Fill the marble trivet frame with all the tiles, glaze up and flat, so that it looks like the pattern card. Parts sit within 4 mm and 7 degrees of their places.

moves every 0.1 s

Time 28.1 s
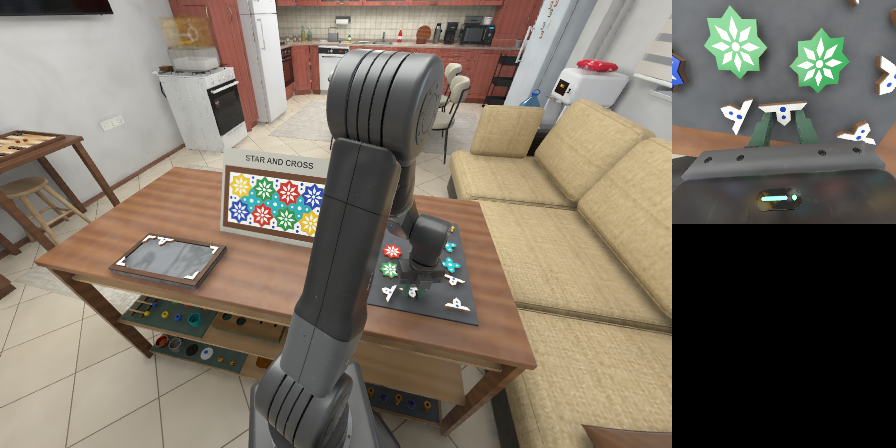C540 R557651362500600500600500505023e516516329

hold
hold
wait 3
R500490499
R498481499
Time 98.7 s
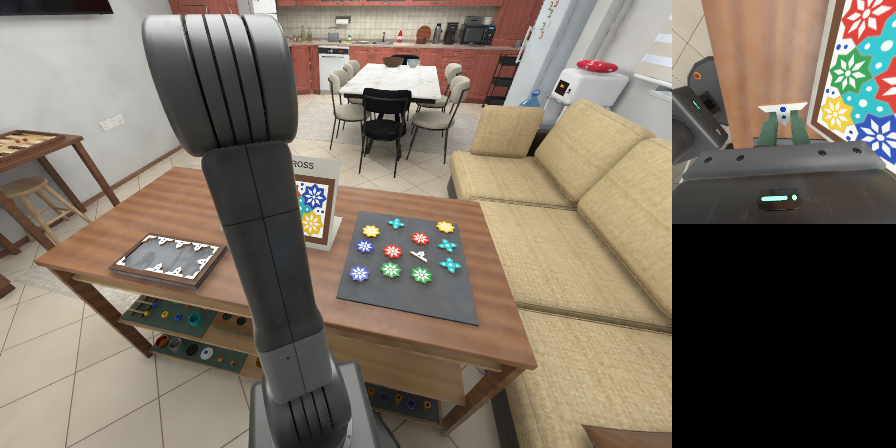C540 R464614394501600500510500599018e480509316

R449504499500501501500
R450505500500502500500
R450505501
R450506501500501501500
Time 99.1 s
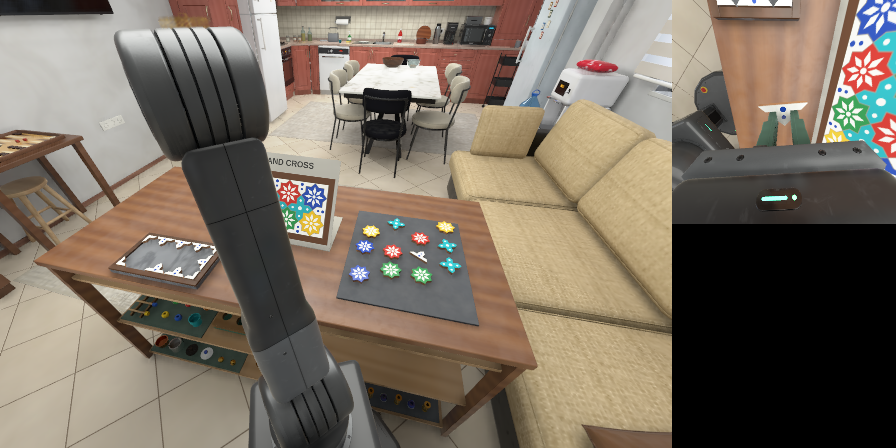C540 R441616394501600500512500599018e471511320

R450506502500501501500
R450507502500501501500
R450508502500501501500
R451508503500502501500
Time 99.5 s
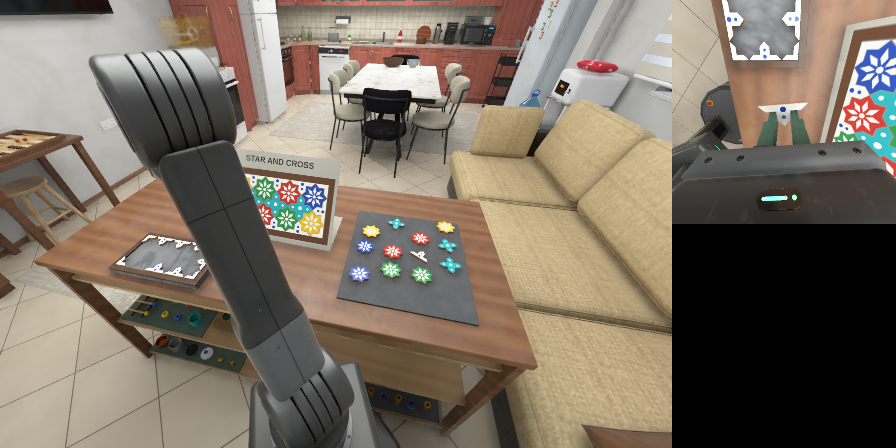C540 R419619395501600500514500599018e459516325

R451508504
R451509504500501501500
R451510504500501501500
R451510504500501501500
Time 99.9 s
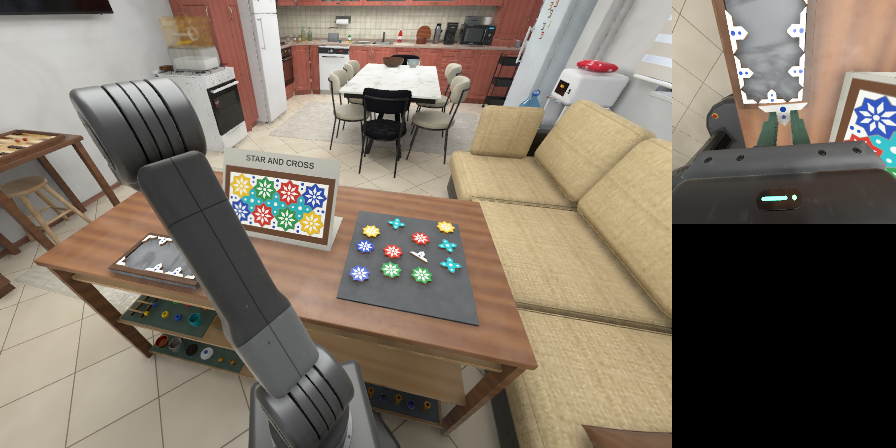C540 R397623397500600500516500599018e446524331

R452510504500501500500
R452510504500502500500
R452510504
R453513505501501501500
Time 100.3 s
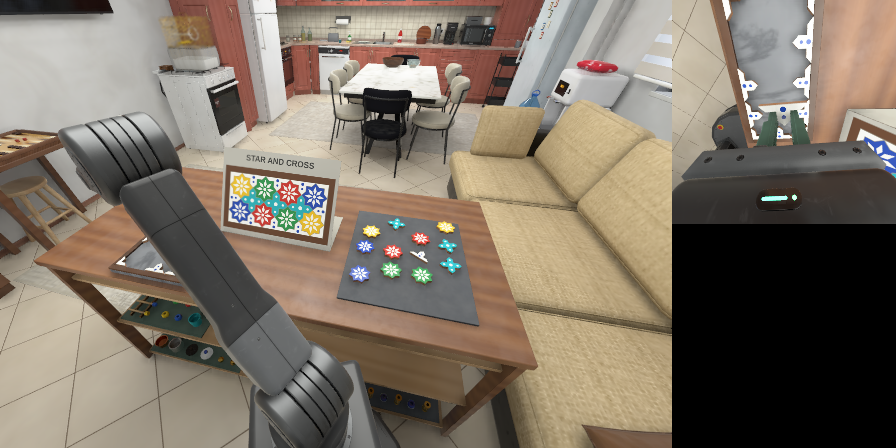C540 R375628399501600499518501598018e432535335

R453516505501501501500
R452519504500501501500
R453521504500501501500
R459522504500502501500
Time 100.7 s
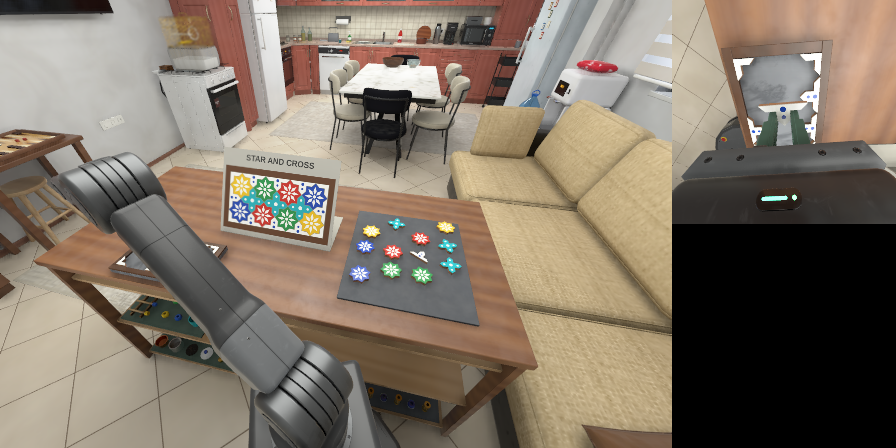C540 R353637402501600499520501598018e417553340

R467520503
R476515502
R485510501
R494505500
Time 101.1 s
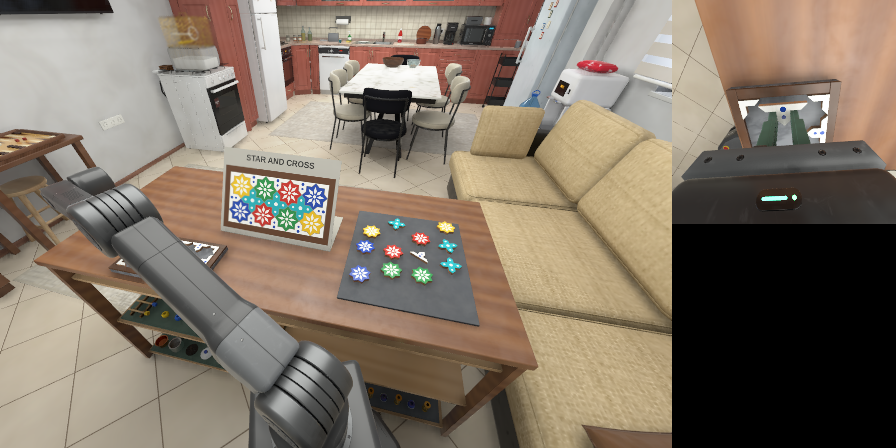C540 R342644403500600499521501598018e409567342

R499501500
hold
R501499499500501500500
hold
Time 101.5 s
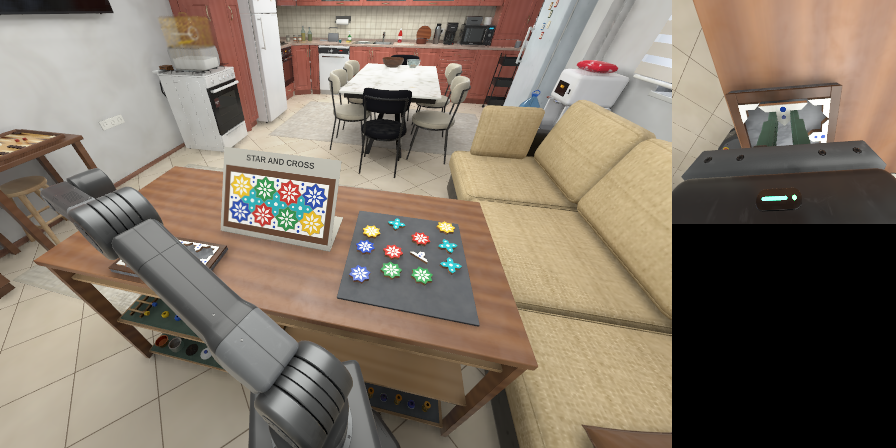C540 R341645403500600499522501598018e408568342

hold
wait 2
R503498500
hold
hold
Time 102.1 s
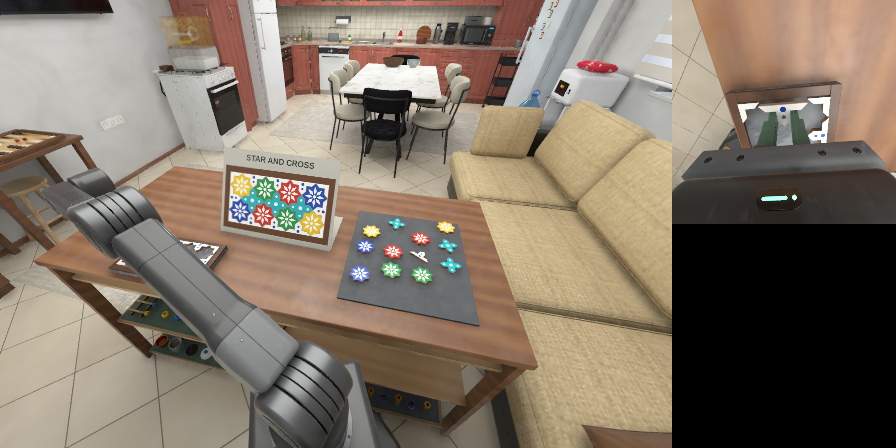C540 R342645403500600499522501598018e409567342

hold
R502503499
R502506499501500501500
R501507500
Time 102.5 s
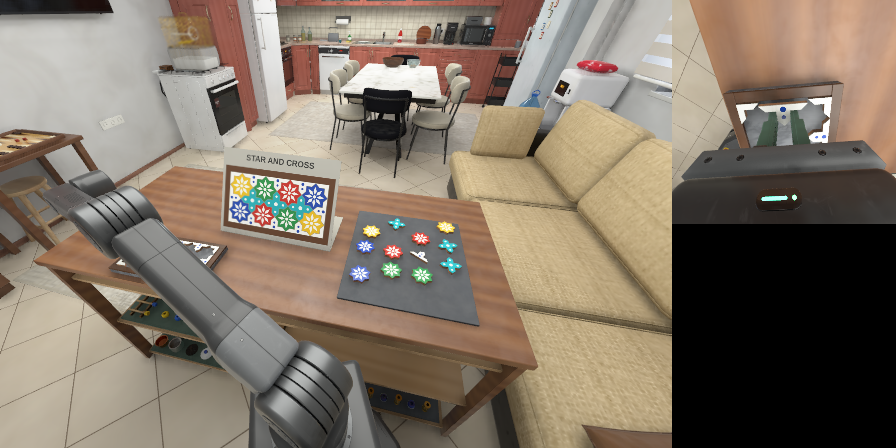C540 R342647403500600500522500598018e409567342

R501506500
R501506499
R501503499
R501501499
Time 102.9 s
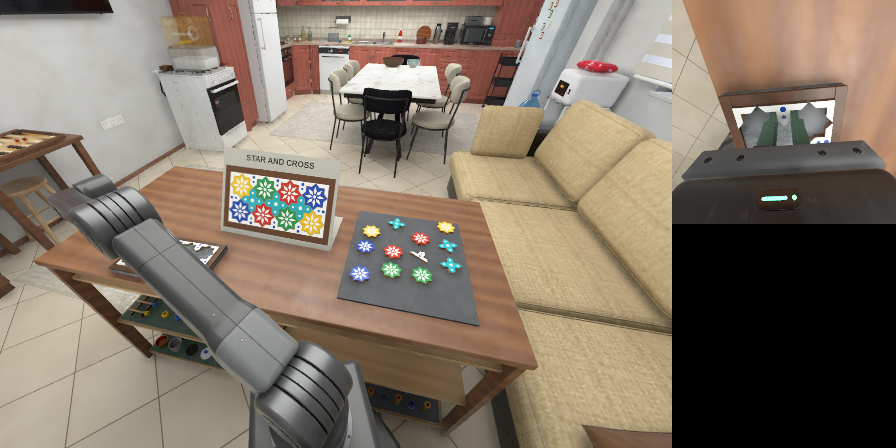C540 R342649403499600500522500598018e409567342

hold
hold
R501500499500500500510
R501500499500500500508
hold
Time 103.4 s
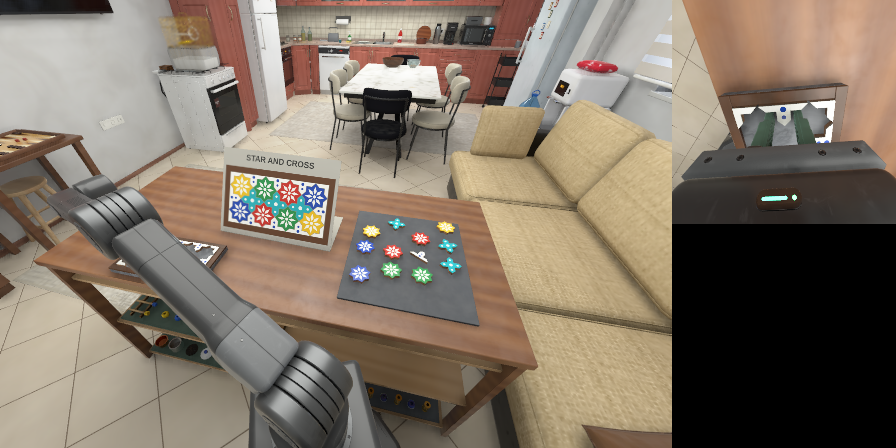C540 R342650403499600500522500598028e408567342

hold
hold
hold
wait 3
R501490500
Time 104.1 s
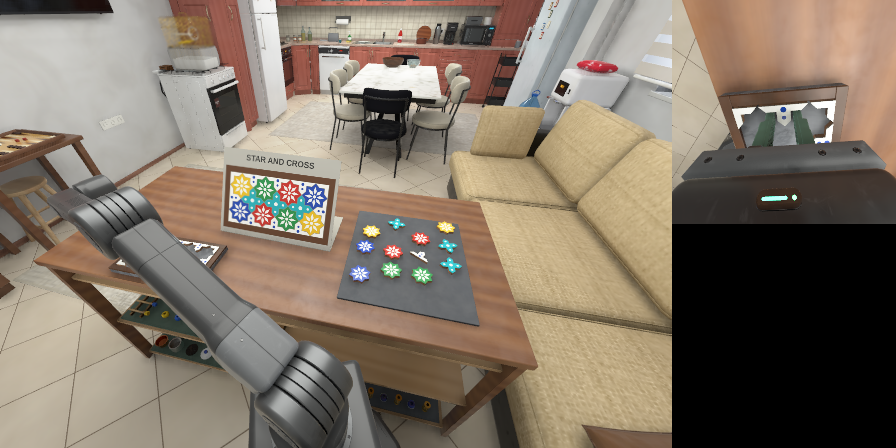C540 R342650403499600500522500598026e408567342

R502481500500500500508
R510474499500503500500
R519473499500507500500
R529476499500510500500
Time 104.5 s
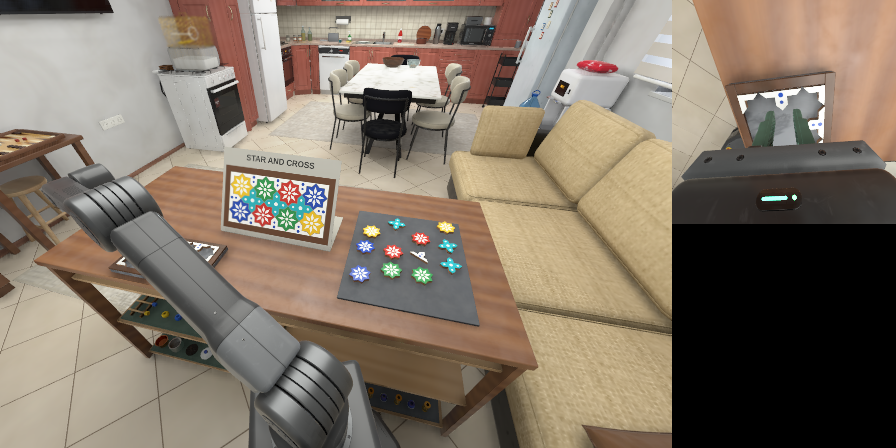C540 R346640403499600500527500596033e412560341

R538482499500512500500
R546487498500513500500
R551491498500514500500
R552494498500513500500
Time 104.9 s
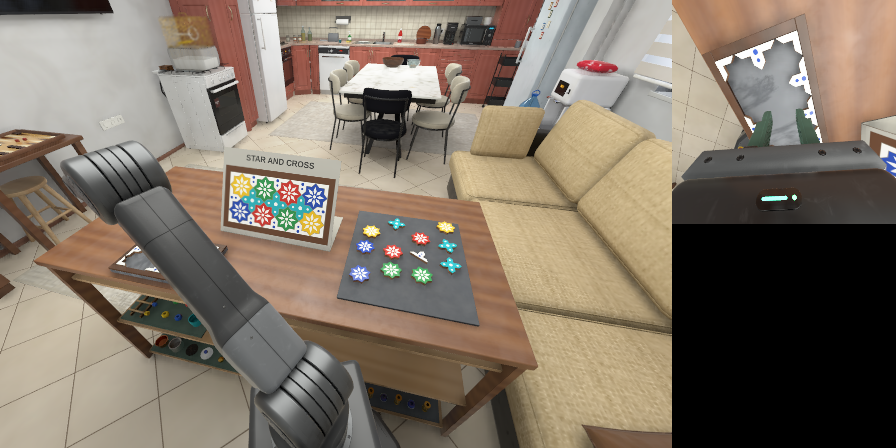C540 R365634403499600500545500589034e425543339

R553494498500513500500
R553494497500513499500
R552494497500513499500
R552495497500513500500
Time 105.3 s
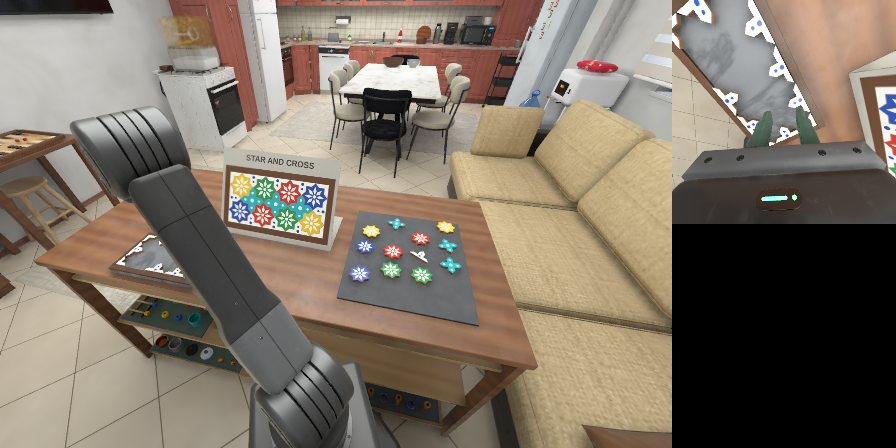C540 R388632402499600501562500578034e438531336

R553495497499513500500
R553496496499513499500
R552496497500513499500
R553496497500513500500
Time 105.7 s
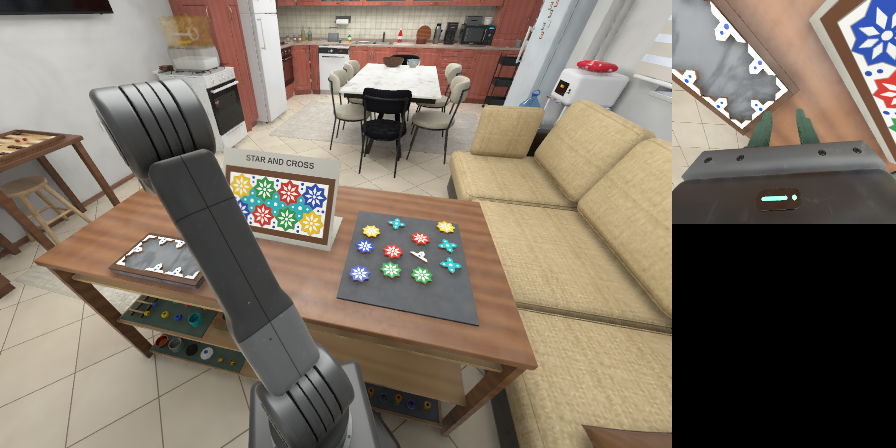C540 R411631401500600500577500564034e451523333

R553497497500513500500
R553497497500513499500
R553497496500513499500
R552498496500513500500
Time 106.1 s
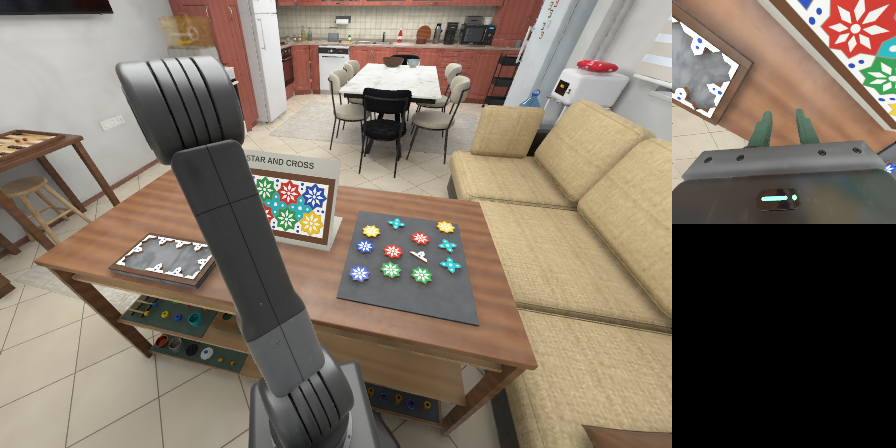C540 R434630399499600500588500547034e463517330

R552498497500513500500
R553499497500513499500
R553499497500513499500
R552499497500513500500
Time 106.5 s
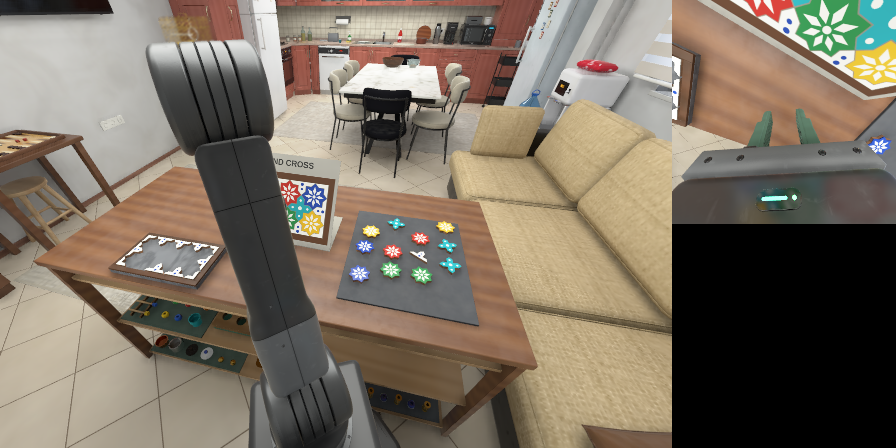C540 R457629398499600500596501529034e473513327

R552500497500513500500
R552500498500513499500
R552500498500513499500
R552501498500513499500
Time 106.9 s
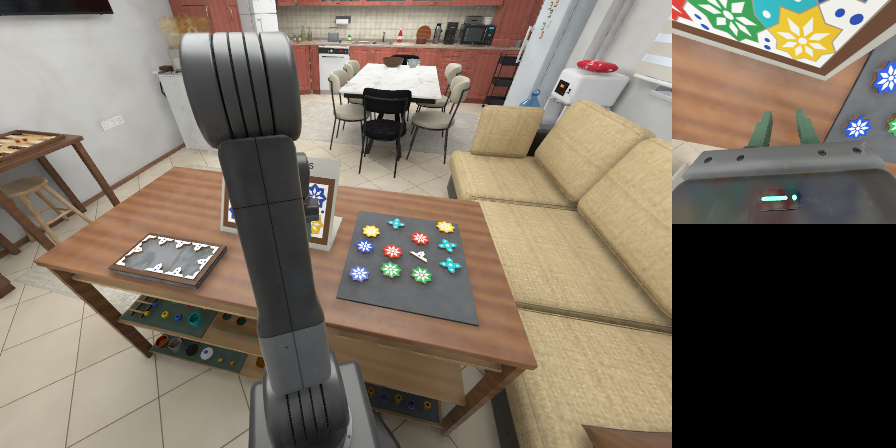C540 R480630397499600500600501509034e482512326

R552501498500513499500
R552501499500513499500
R552502500500513500500
R552502500500513500500
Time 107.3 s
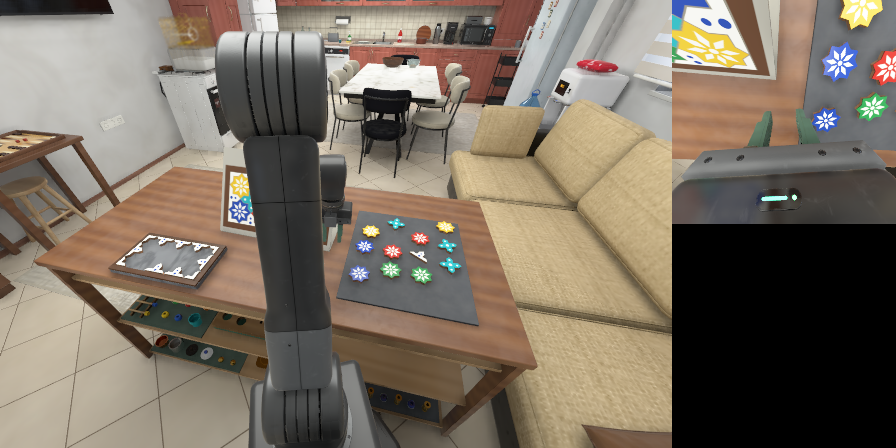C540 R503631397499600500599501489034e489512328

R552502500500513499500
R552503501500513499500
R552504501500513499500
R552504501500513499500
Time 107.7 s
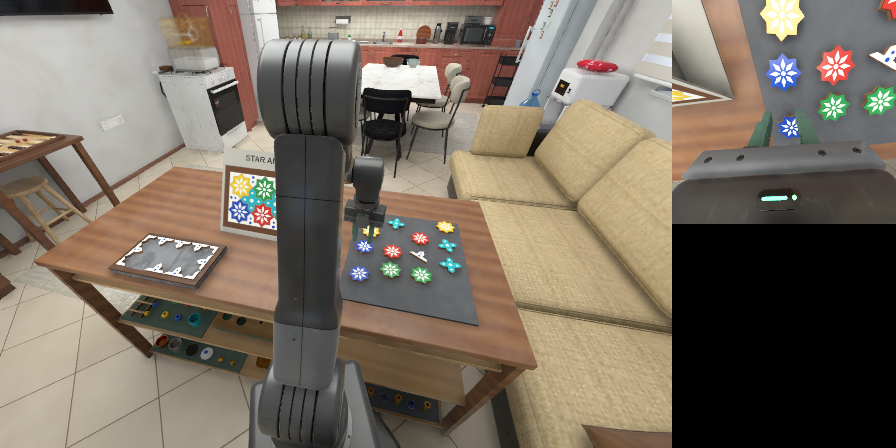C540 R526632397499600500595501469034e498514332

R552504502500513499500
R552506503500513499500
R551509503500513499500
R551512503500513499500
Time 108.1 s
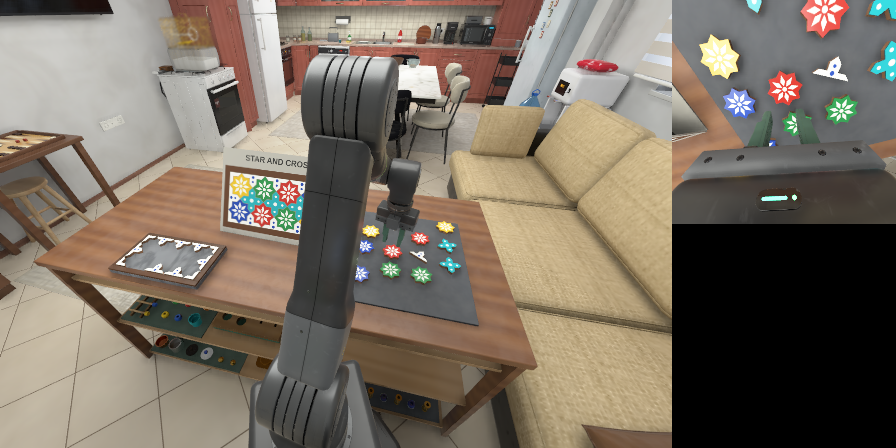C540 R549635399499600500587501450034e509518338

R550515503500513500500
R543516503500513500500
R535516503500513499500
R525512502500510499500
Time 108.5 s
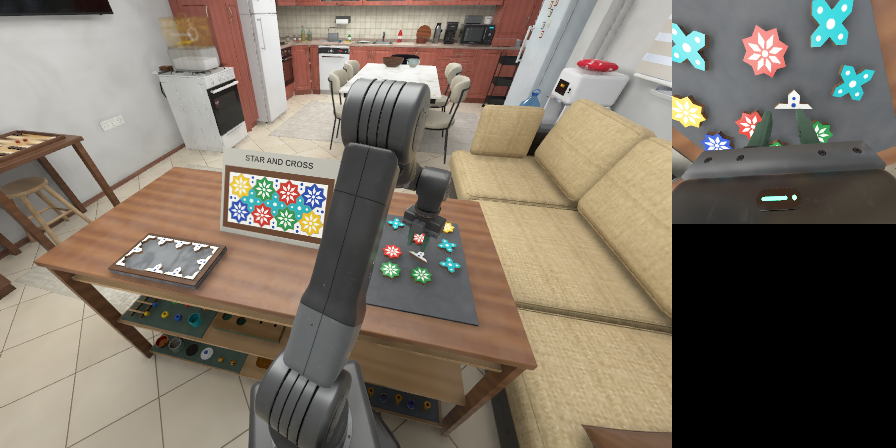C540 R568642400499600500575501434034e521526346

R517509501500507499500
R508504500
hold
hold
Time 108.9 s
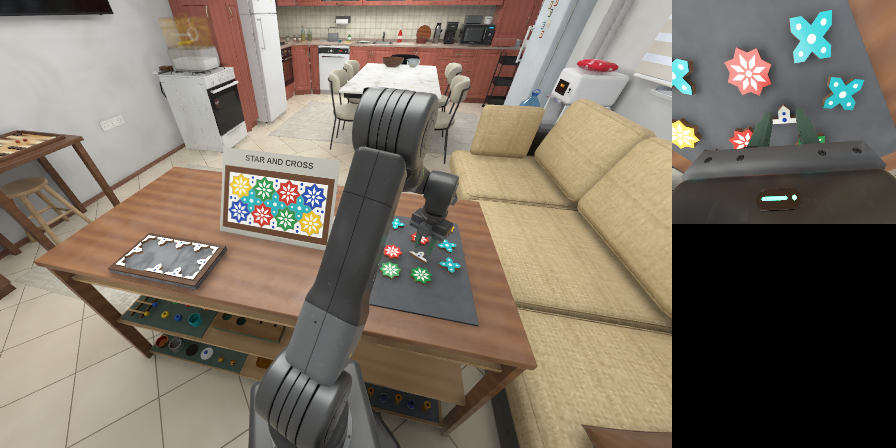C540 R573645401500600500571500429034e524528348

hold
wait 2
R498500500
hold
R498499499
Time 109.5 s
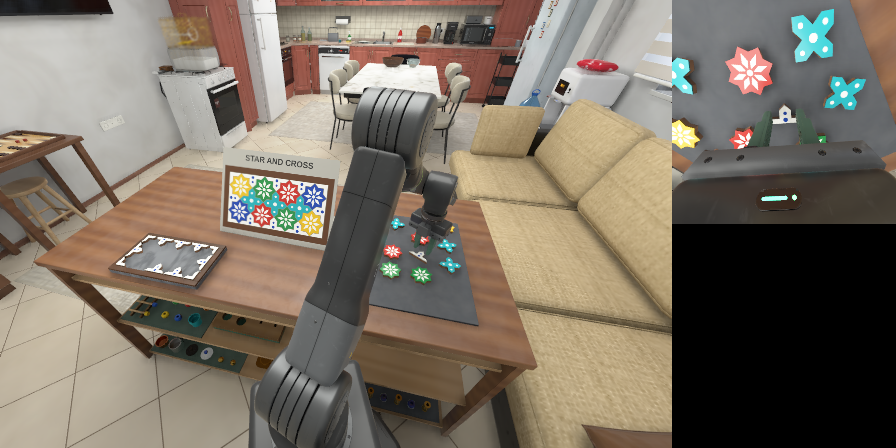C540 R573645401500600500571500429034e524528348

hold
hold
hold
R500505499501501500500
R501510498
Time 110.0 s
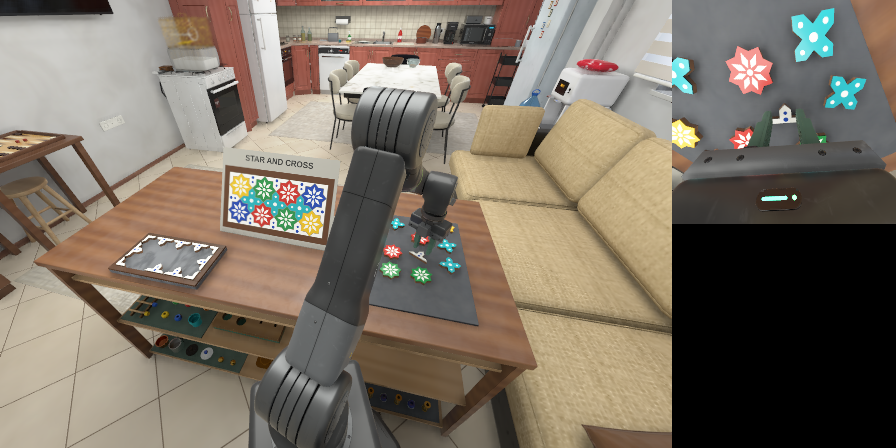C540 R573646401500600500570500429034e524528348

R500511498500501500500
R499510499
R499507499
R500504499
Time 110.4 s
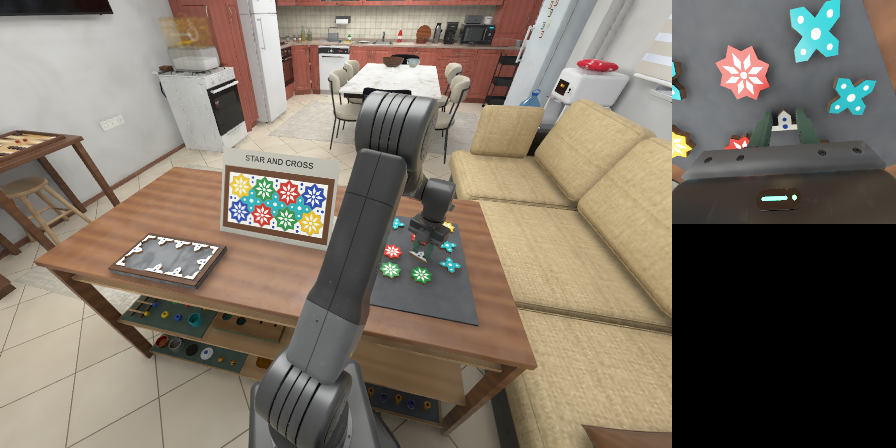C540 R573651400500600500570500428034e525530350

hold
hold
R499499499500500500475
hold
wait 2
